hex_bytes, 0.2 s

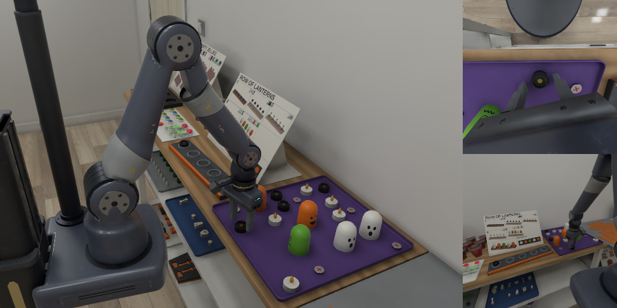R 45 703 875, 0 100 0, -67 0 74, 54. Base. Camera 738, 1 48 87, 100 -2 0

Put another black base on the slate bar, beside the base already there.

7FB801865800800800817800800800
